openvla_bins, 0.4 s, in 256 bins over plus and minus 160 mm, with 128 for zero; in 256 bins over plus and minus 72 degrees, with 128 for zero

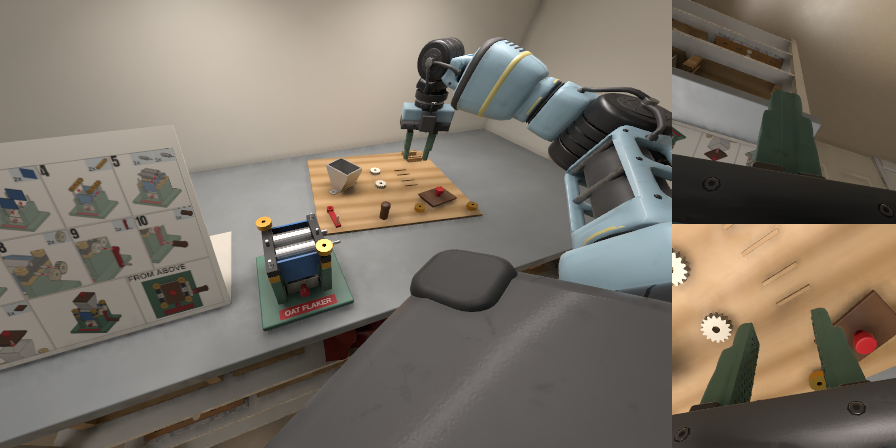R 215 -187 605, 0 72 69, 99 10 -11, 40. L -433 198 -6, 0 72 69, -89 31 -32, 0. Base. Head -42 44. Camera 386, 0 -72 -69

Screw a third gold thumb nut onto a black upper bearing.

128 128 128 128 128 128 92 128 128 128 128 128 128 0 152 181 118 128 128
